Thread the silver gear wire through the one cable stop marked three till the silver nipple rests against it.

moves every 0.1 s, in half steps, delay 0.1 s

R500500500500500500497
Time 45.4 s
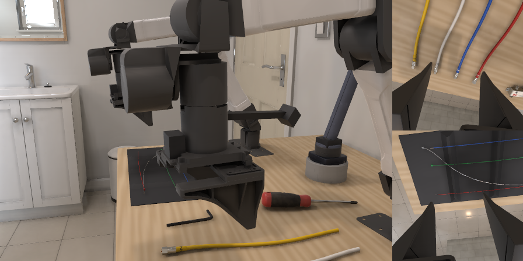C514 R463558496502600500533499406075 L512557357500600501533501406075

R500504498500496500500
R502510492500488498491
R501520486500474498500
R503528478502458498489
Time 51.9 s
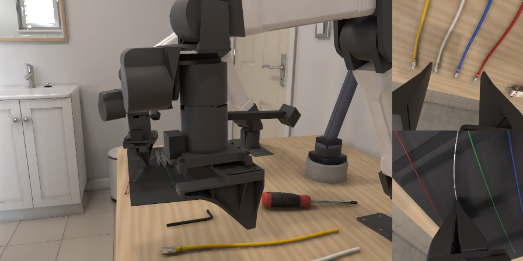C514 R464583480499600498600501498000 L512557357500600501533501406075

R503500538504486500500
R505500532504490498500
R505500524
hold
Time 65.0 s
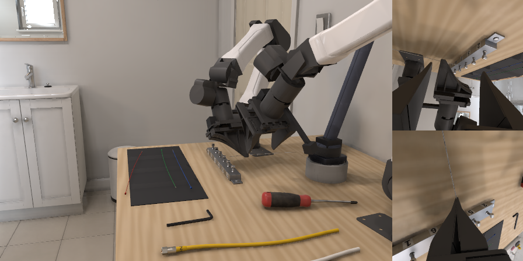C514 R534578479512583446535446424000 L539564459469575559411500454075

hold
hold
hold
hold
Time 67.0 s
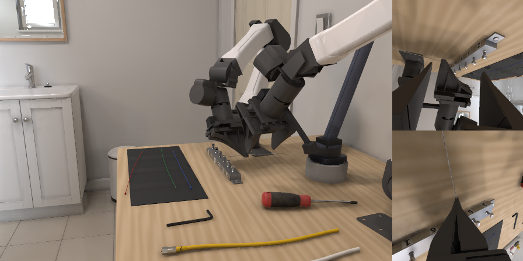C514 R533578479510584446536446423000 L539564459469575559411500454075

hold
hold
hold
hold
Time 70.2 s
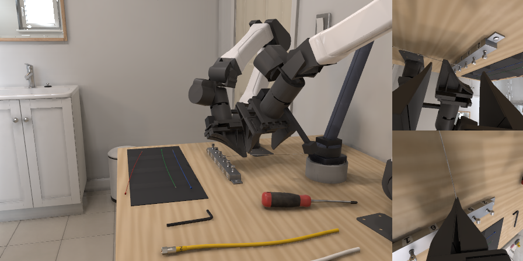C514 R533577479510583446535446423000 L539564459469575559411500454075

hold
hold
R490494492496502500500
R481494487494504502500
R481494487
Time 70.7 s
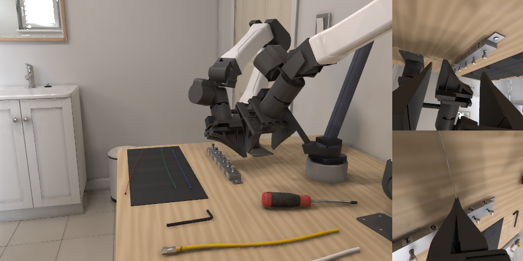C514 R532578478510583446534446423000 L539564459469575559411500454075

hold
hold
hold
hold
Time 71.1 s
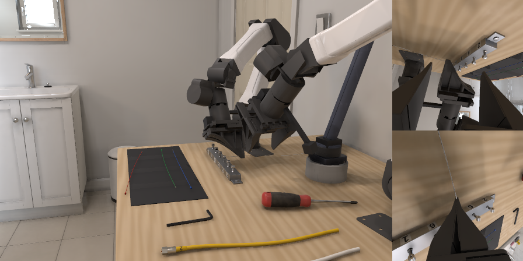C514 R531578478509583445534445423000 L539564459469575559411500454075

R484492491496500502500
R474492489
R468492489498498502500
R466492489
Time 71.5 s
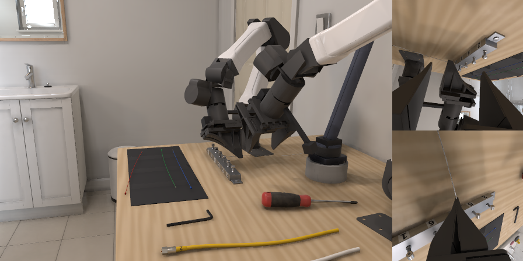C514 R529578478508583445534445423000 L539564459469575559411500454075

R463492487498498500500
R465492487
R470492489
R476490491
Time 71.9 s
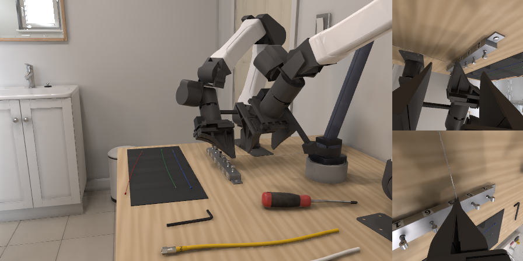C514 R523578477509583446534446423000 L539564459469575559411500454075

R482488491
R488490490496498500522
hold
hold
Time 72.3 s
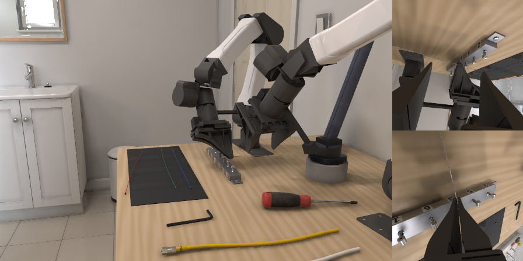C514 R522578476510583446535446423022 L539564459469575559411500454075

hold
R490490492498502500500
R486490493508506500500
R484492493520512497500
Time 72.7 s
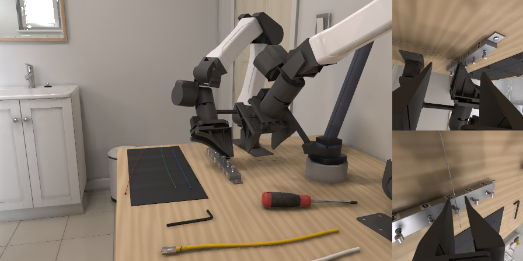C514 R521577476510584446534446423022 L539564459469575559411500454075

R478494495532518497500
R474496493536520497500
R468496491526514499500
R462496489
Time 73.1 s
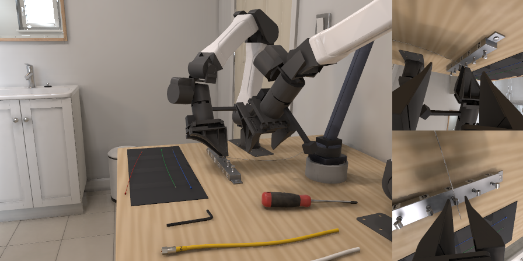C514 R517577475507592461525460412022 L539564459469575559411500454075

R466496489
R472498491
R480498497500502502500
hold
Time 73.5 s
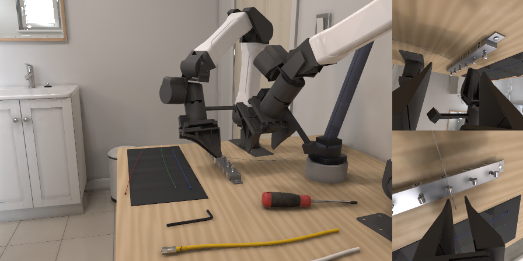C514 R513576474506592462524461411022 L539564459469575559411500454075

hold
R492498498
R492500498
R496504502502500500500
R498508506502500500478
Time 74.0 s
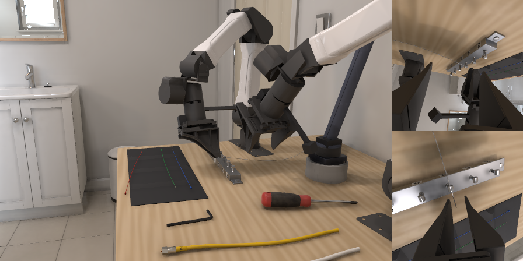C514 R513577474506592462524462411022 L539564459469575559411500454075

R498508506 L496496510
hold
R500508504
R498506502
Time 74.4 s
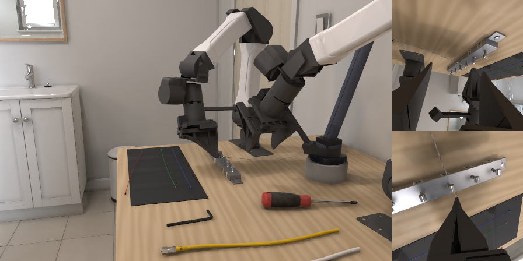C514 R513577474506592462524462411000 L539563460469575559411500454075

R488504498500500500500
R474500493498500502500
R454498488
R433496482498502504500
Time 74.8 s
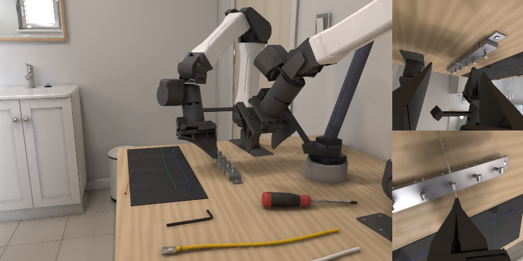C514 R510578474506593463524462411000 L539563460469575559411500454075

R409496479500504510500
R391496476503506514500
R379496477505508516500
R377496479507508514500
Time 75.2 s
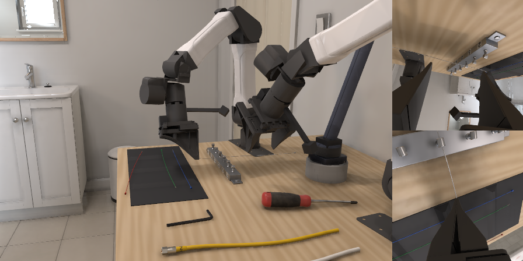C514 R494577470500593463524465410000 L539563460469575559411500454075

R373498479507508514500
R373498479507508514500 L494496508
R373498479507510516500 L484498513502500502500
R373498479509510516500 L473500519
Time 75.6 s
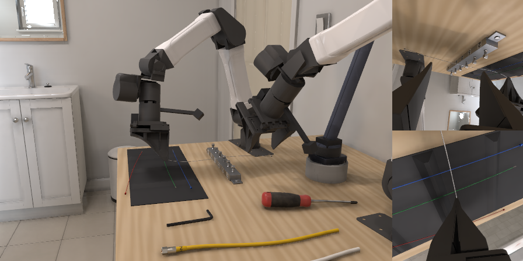C514 R473576466490594466523469408000 L539564460469575559411500454075

R373502479509508514500 L453504530
R375506477506508512500 L433508539
R383510480506508512500 L420512545
R393512486506506510500 L418516547
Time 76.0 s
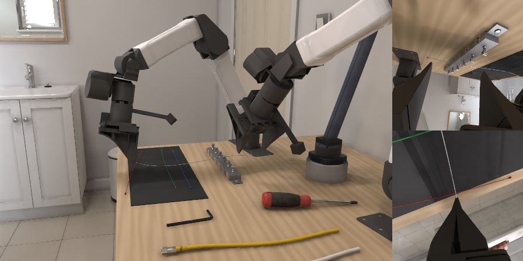C514 R454576463481593469521474406000 L532565464469575559411500454075

R410512489506506508500 L424518543
R426512493504504506500 L433518539
R446510494504504506500 L447514530
R464508497 L461510521
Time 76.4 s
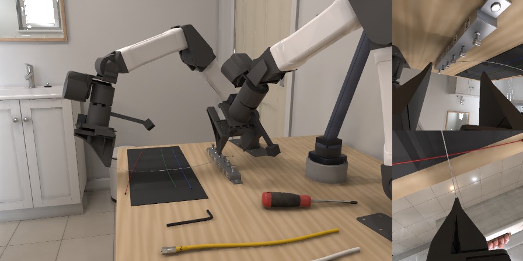C514 R439577460474593472520477405000 L519569471469574559411500454075

hold
R490508504
L490498508
hold
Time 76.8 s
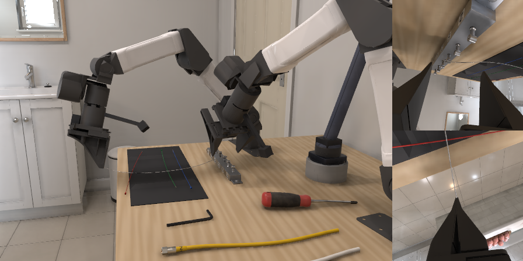C514 R437578459474592472520477405000 L517570472469574559412500453075

hold
hold
hold
hold
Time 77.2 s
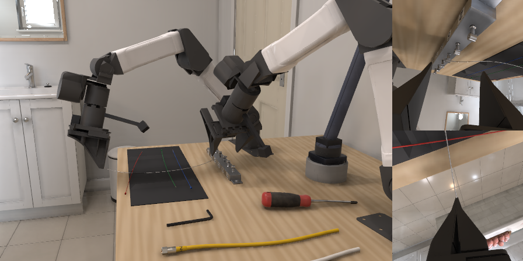C514 R437578459474592472520477405000 L517569472469574559412500453075

hold
hold
hold
hold
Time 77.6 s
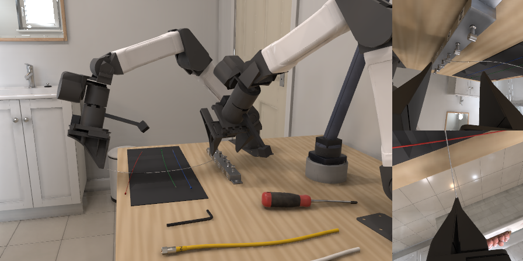C514 R437578459474592472520477405000 L517569472469574559412500453075

R494506504502500500530
R492504504
hold
R494504504
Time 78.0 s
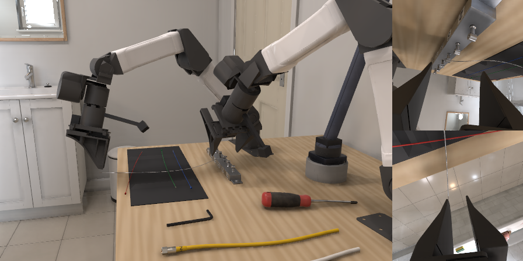C514 R436577459473592472520477405030 L517569472469574559412500453075

R504496504
R510484504502500502500
R510462506500502506500
R512438508500502510500
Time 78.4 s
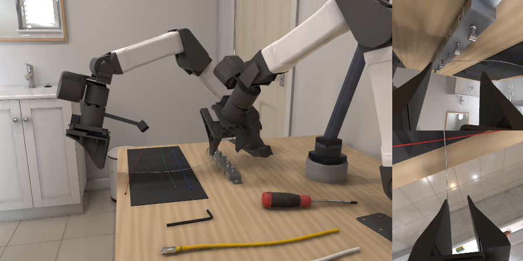C514 R437576459473592473520478405030 L517569472469574559412500453075

R512422504499502514500
R512422502497500514500
R512436500496500510500
R506454498498500508500
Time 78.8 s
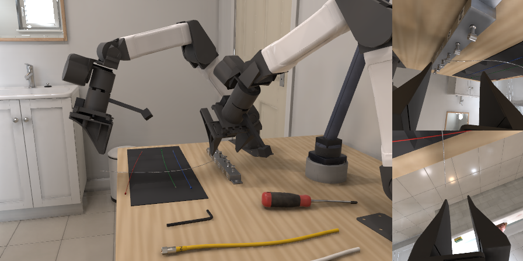C514 R438564460466590471521478405030 L517569472469574559412500453075

R506472498
hold
hold
hold
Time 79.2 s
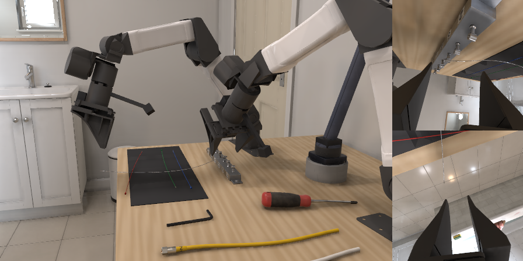C514 R439563460466590472521478405030 L517569472469574559412500453075

L502498496
L511494486500500498500
L525484469
L538470457500502500500
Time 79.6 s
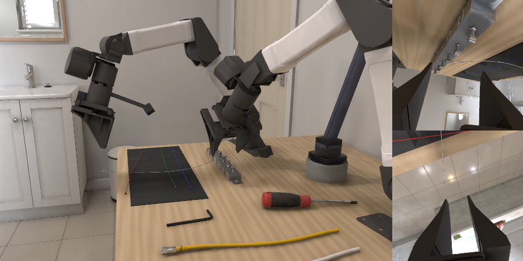C514 R439563460466590472521478405030 L518569470469575559412500453075

L542464452
L540464454
L533476463
L527486473
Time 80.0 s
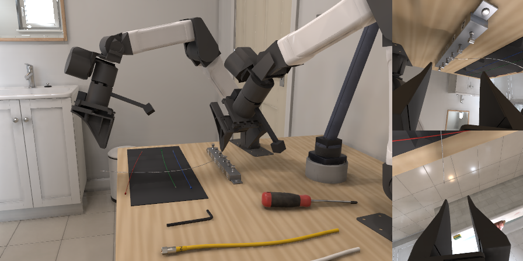C514 R439563460466590472521478405030 L524563464468574559411499454075

L517494483
hold
hold
hold
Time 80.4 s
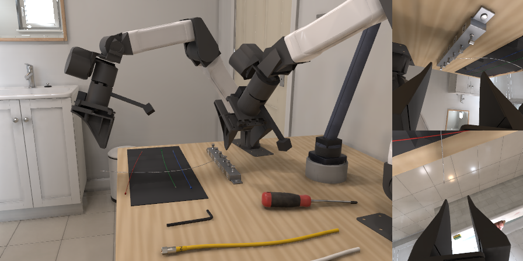C514 R439563460466590472521478405030 L526563462468574559411499454075

hold
hold
hold
hold
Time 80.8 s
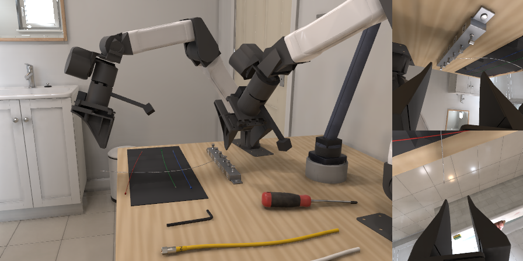C514 R439563460466590472521478405030 L526563462469574559411499454075

hold
hold
hold
hold
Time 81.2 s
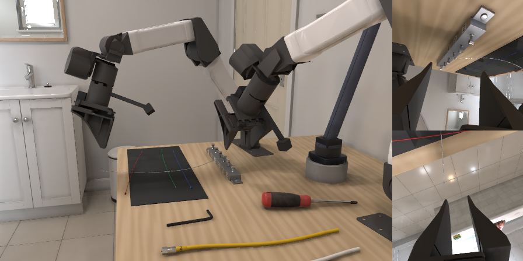C514 R439563460466590472521478405030 L526563462469574559411499454075

done
